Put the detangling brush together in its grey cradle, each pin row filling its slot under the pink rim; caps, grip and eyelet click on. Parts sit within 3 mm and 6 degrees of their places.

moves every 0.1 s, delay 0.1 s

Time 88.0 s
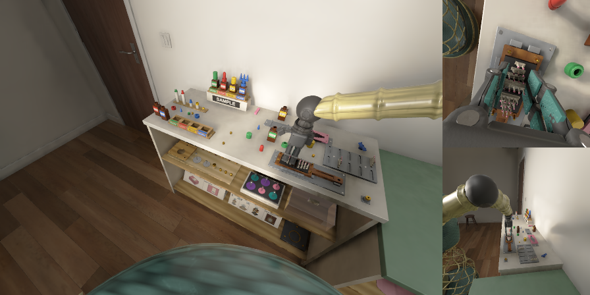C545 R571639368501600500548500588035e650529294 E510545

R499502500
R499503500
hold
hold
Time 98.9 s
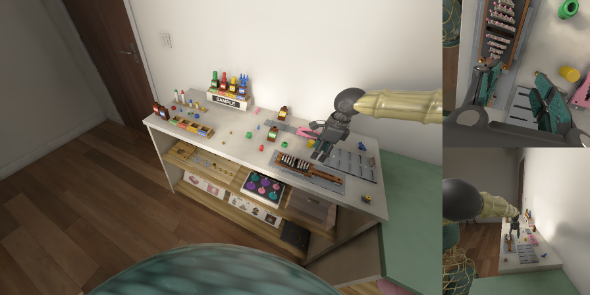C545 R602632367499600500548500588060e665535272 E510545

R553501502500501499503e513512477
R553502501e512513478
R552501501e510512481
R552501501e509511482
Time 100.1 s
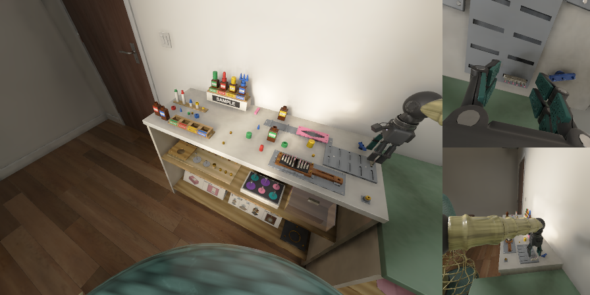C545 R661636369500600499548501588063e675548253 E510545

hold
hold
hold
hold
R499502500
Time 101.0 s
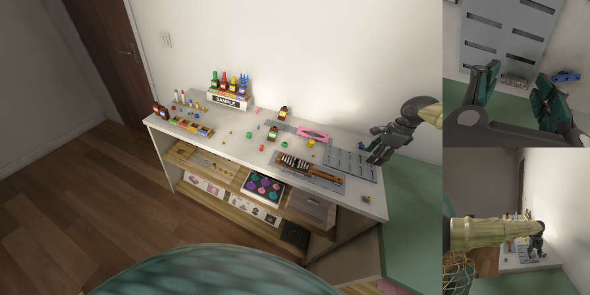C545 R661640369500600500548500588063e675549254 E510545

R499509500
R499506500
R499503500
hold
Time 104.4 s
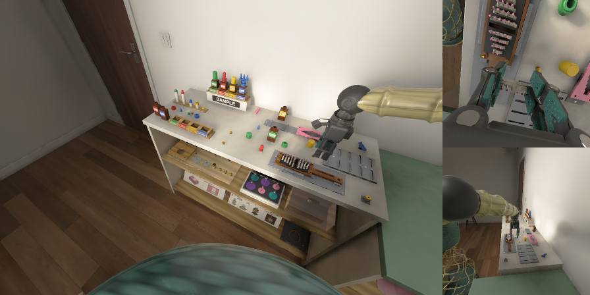C545 R597629366501600500548500587044e663532273 E510545

R454502498e481489526
R463512499e484495524
R480521500e491503518
R495525500e498509511
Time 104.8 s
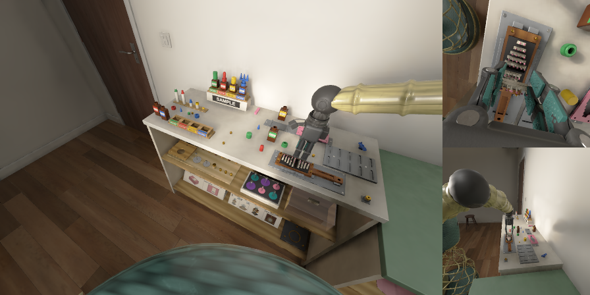C545 R577630365501600500548500588044e655527285 E510545

R501521500e501509506
R500513501e500506504
hold
R500500500
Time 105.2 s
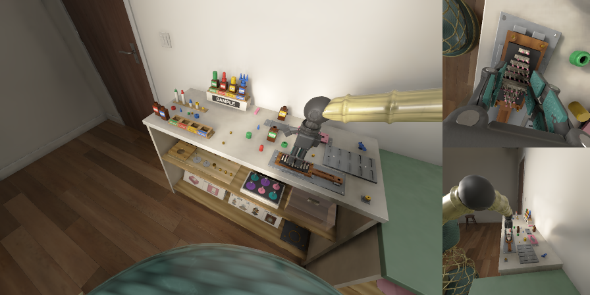C545 R576639365500600500548500588044e653530289 E510545

hold
R500500499
hold
R500501500
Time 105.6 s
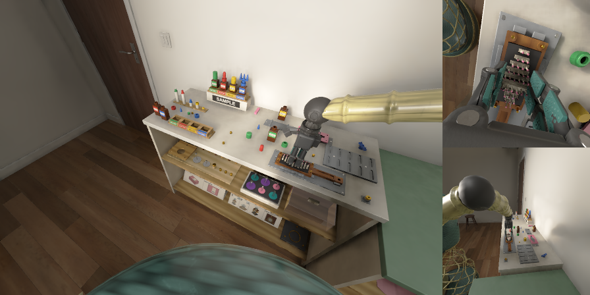C545 R576639365500600500548500588044e654530289 E510545

R500502500500499500500
R500502500
R500502500
R500502500
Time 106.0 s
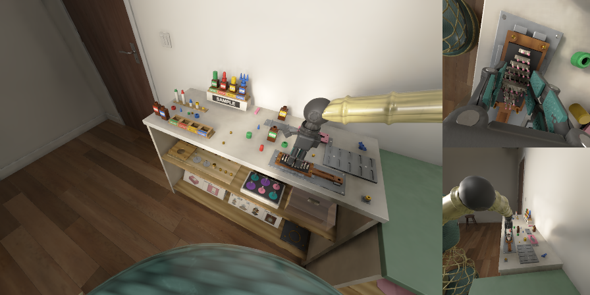C545 R576639365500600500548500588044e654530289 E510545

R499503500
hold
hold
hold
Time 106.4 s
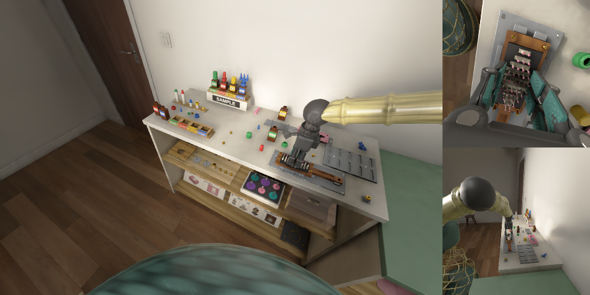C545 R576640365500600500548500588044e654530289 E510545

R500503500
R500505500
R500505500
R500503500500500500510
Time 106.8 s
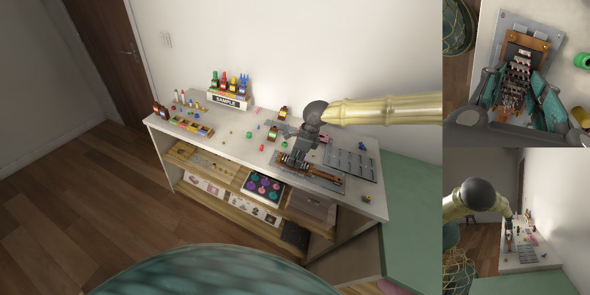C545 R576642365500600500548500588044e654531289 E510545

hold
hold
hold
R499499499
R499494499
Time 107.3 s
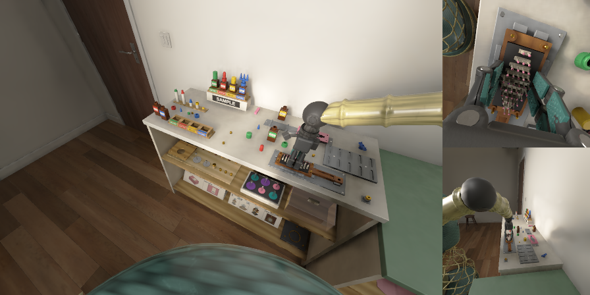C545 R576642365500600500548500588054e653531290 E510545

R499488500
R500478501e502493493
R503471505500500500509e502492491
R515479518e501497496
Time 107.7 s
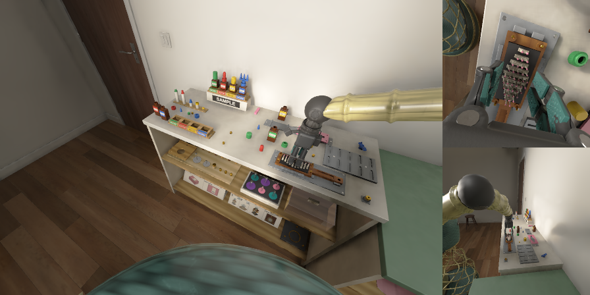C545 R576636366500600500548500588054e654529288 E510545

R526493533500500499516e500505504
R532502540e499509509
R533504541500500500514e497510511
R533503540e496509512
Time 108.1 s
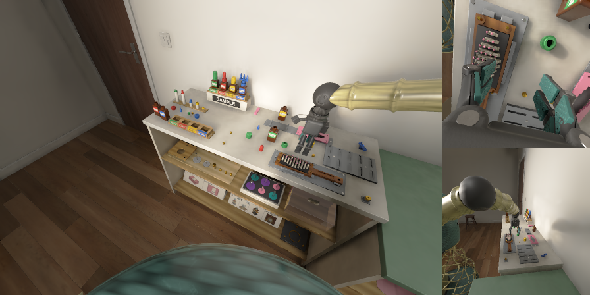C545 R588633380500600500548500588079e654530288 E510545

R532504540501501499506e495510514
R532505541e494511516
R533505541e493512517
R531504539
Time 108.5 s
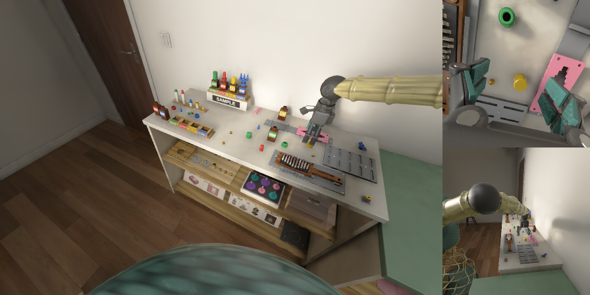C545 R602635397500600499548500587092e652535295 E510545

R528504536
R523505529
R517506522
R511507514
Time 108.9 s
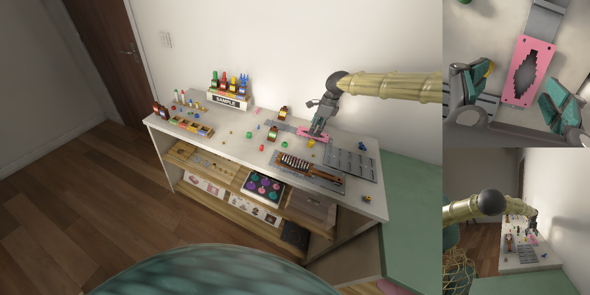C545 R614637411500600499549500587092e648539302 E510545

R505506507e500508504
R501504502e502506501
Re501502500
hold
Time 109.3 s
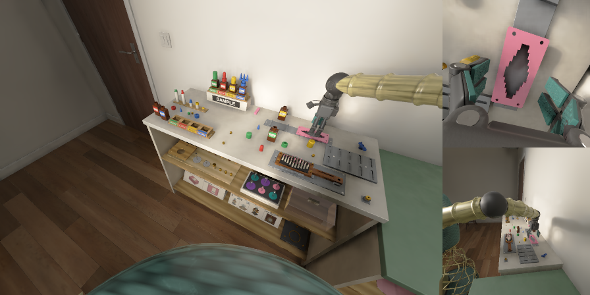C545 R616640414500600500549500587092e647543305 E510545

R499499500
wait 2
R499502500
R499506500
R500510500
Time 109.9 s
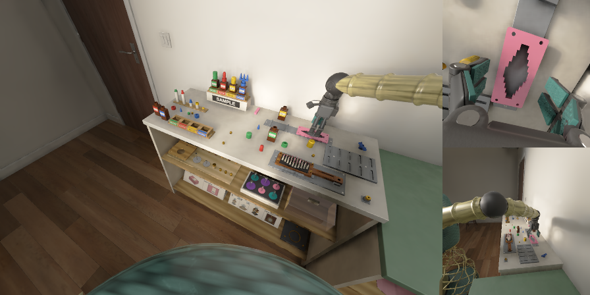C545 R616640415501600500548499587092e647543305 E510545

R500513500500500501500
R500513500
R500510500
R499506500
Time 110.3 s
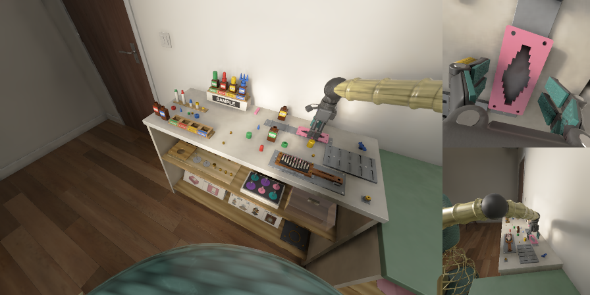C545 R616645415500600500549500587092e647545306 E510545

R499503499
hold
hold
R499500500500500500473
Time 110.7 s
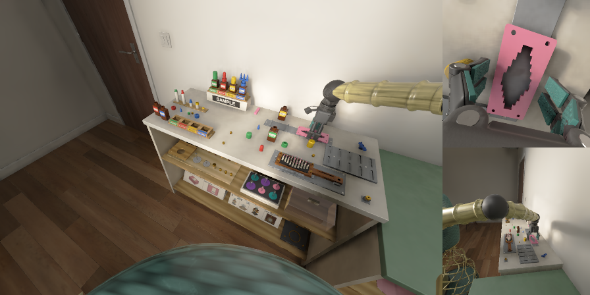C545 R616647414500600500548500587092e647545306 E510545

R499500500
hold
hold
hold
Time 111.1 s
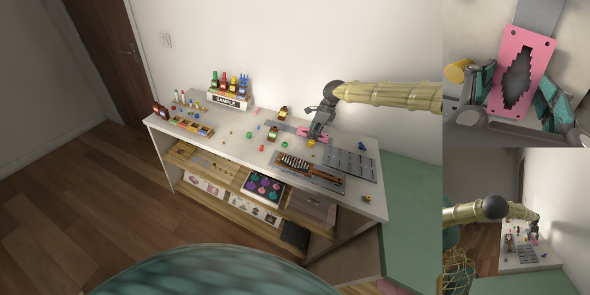C545 R616647415500600500548500587072e647545306 E510545

hold
R500494500500500500490
R499488499
R496478496
R492473490e504487490
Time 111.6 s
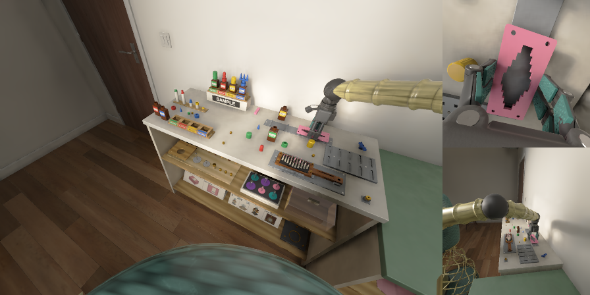C545 R616645414500600500548500587072e647544305 E510545

R482476478e508486484
R473484466e509485481
R469491460e509486480
R468496459e509489481
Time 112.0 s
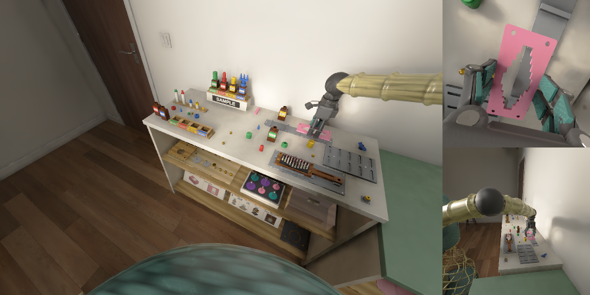C545 R609635406500600501549499587072e650538299 E510545

R467498459e507490484
R467498459e506491486
R467498459e505492487
R468499459e504493488
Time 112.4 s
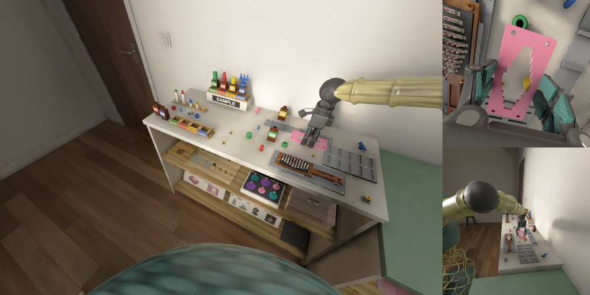C545 R595634388500600501548499587072e653533291 E510545

R469500461e503493490
R472501465e501494494
R477503471e499496497
R483505478e499499499
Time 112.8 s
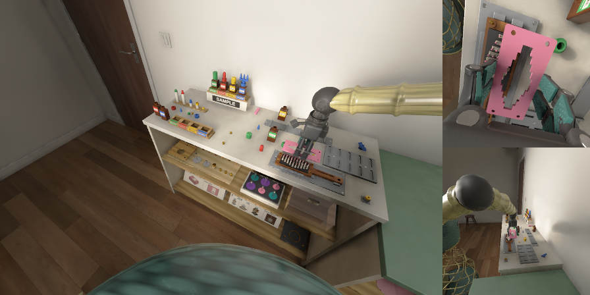C545 R582634371500600501548499587072e655529286 E510545

R490507488499500500500e499501502
R496507496
R498505499
hold
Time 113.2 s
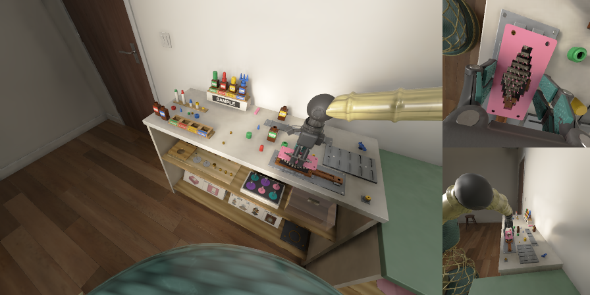C545 R577636365500600500548500588072e655529286 E510545

hold
hold
R499502501
R499505501501499501500
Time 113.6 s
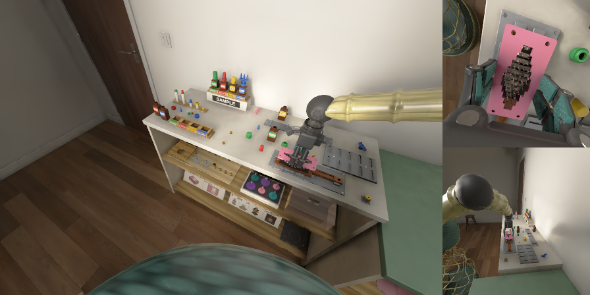C545 R577637365500600500548500587072e655529287 E510545

R499507500
R500508499
R500507500
R499505500
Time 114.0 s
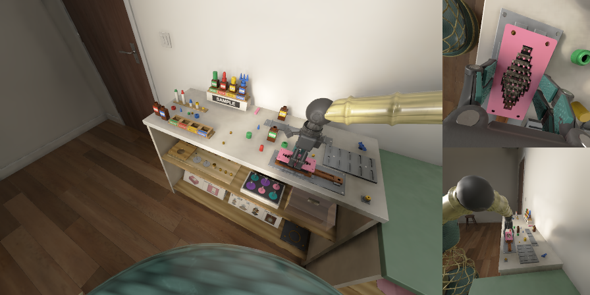C545 R577640365499600501548500588072e655530287 E510545

R499504500
R500505500
R500506500
R500506500
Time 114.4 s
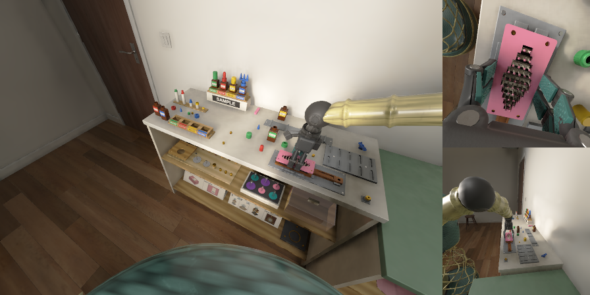C545 R577642365499600501548500588072e655531288 E510545

hold
hold
hold
R499500500
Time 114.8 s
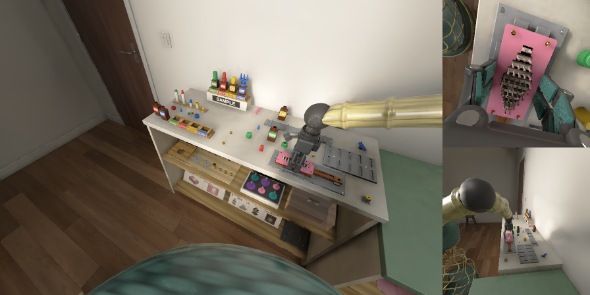C545 R577644365499600501548500588072e654532289 E510545

R499501500500500500512
hold
hold
hold
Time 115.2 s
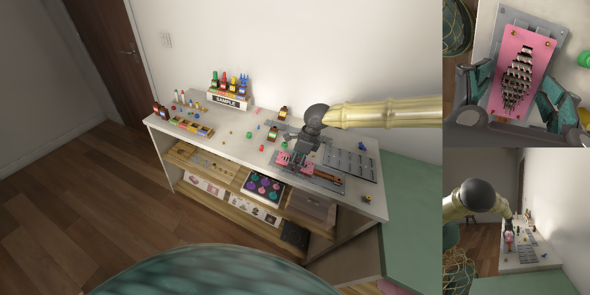C545 R577644365499600501548500588084e654532289 E510545

hold
R500495500e501501499
R501490500500500500494e502499496
R505482503e502496493
R511477508500500499462e503495491
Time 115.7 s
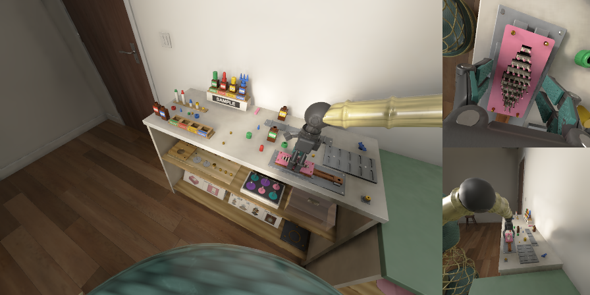C545 R577642365499600501548500588083e655532288 E510545

R523481517
R534489523499500500468
R537497525499501500500
R535501524e504508499
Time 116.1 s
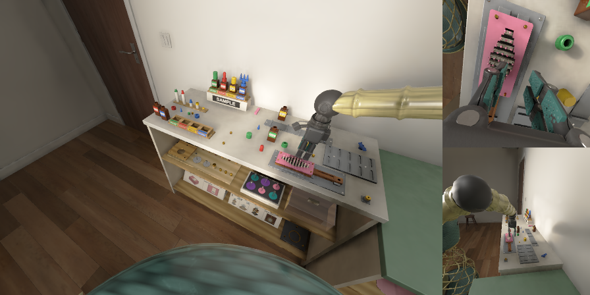C545 R587634372500600500548500588034e657531284 E510545

R527505519e504510501
R520507514
R512507509
R505506504
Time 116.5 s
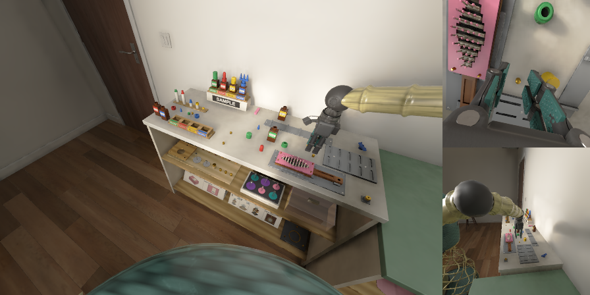C545 R599636380500600500548501588035e658535284 E510545

R501503501
hold
hold
R500504500
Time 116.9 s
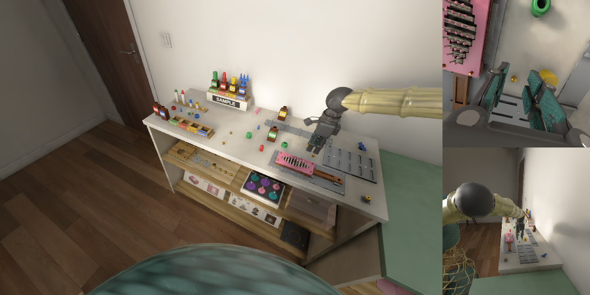C545 R601638381500600500548500588035e658535285 E510545

R500509500
R499514499
R499517499
R500516500e501509504
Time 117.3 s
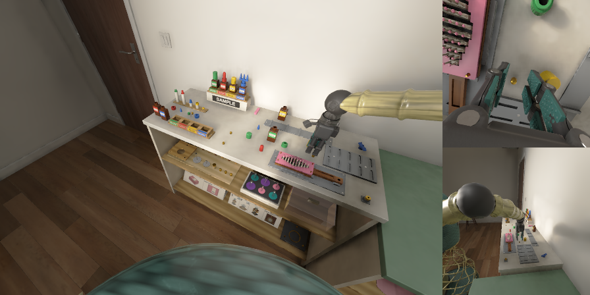C545 R601642381500600500548500588035e658536286 E510545

R500512501
R500508500
R499505499
hold
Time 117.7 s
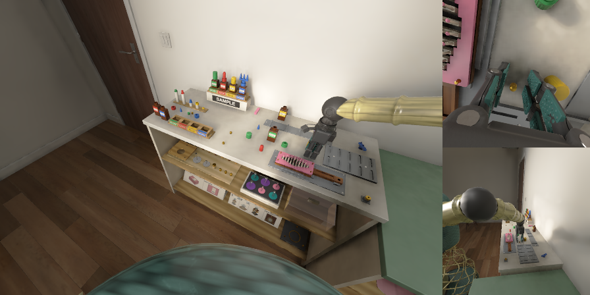C545 R601648381500600500548500588035e658539288 E510545

hold
R500499500500500499466
hold
hold
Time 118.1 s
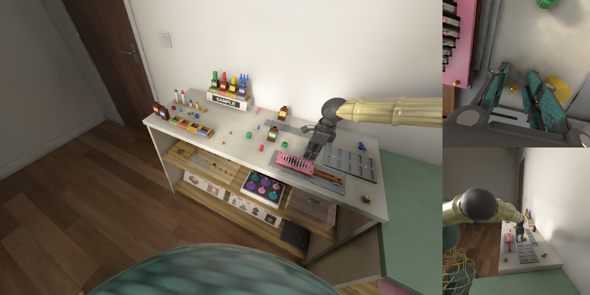C545 R601648381500600500548500588030e658539288 E510545

R499500500
hold
hold
R499495500
R497489500
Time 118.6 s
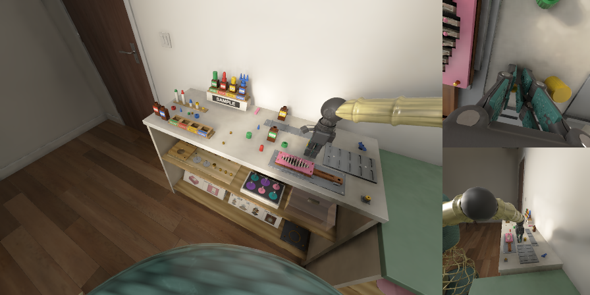C545 R601648381501600500548500588012e658539288 E510545

R488481499
R477477499e494489503
R463478499500500500500e488487510
R454484499e482486517
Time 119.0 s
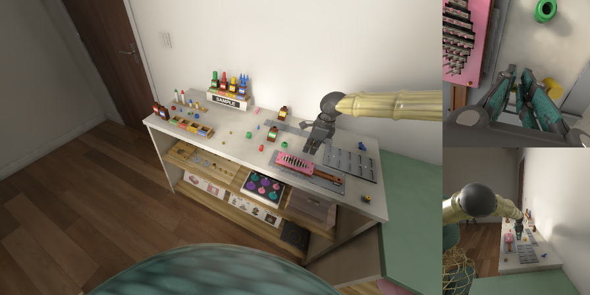C545 R596641381501600500548499588012e656535288 E510545

R450486499e479486521
R449487498e478486521
R452488498e477487520
R457492499e479490519
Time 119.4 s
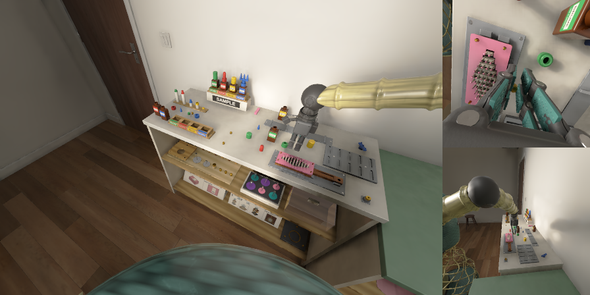C545 R575634380501600500548499588012e647529297 E510545

R470503499
R484513500500499501500
R495515500
R499511500
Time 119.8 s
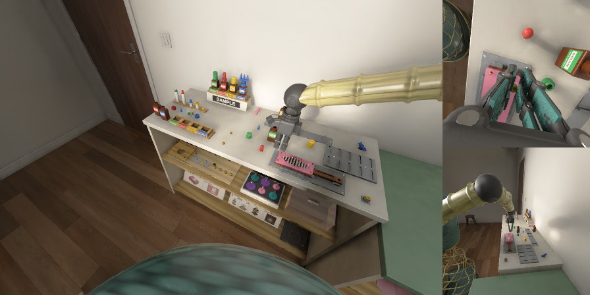C545 R562635380501600500548500588012e640526304 E510545

R499505500
hold
hold
R501500500
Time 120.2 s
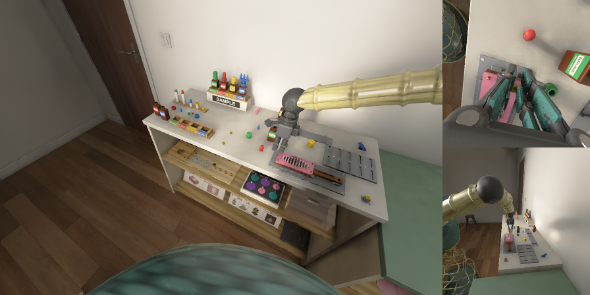C545 R561638380500600500548500588012e640528305 E510545

hold
hold
R500501500
R500502500
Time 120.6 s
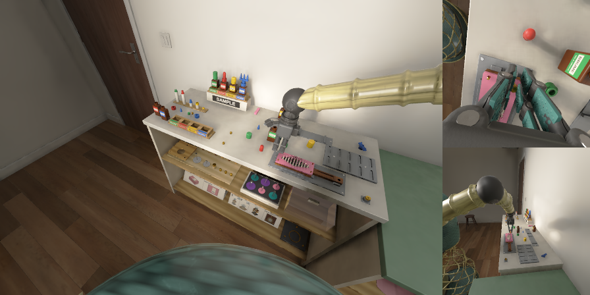C545 R562638380500600500548500588012e640528305 E510545

R500502500
R500502500
R500503500
R500503500
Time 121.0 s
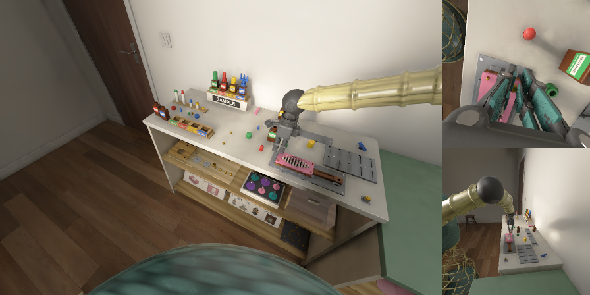C545 R562639380500600500548500588012e640528305 E510545

hold
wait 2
R500501499
R500503499
hold
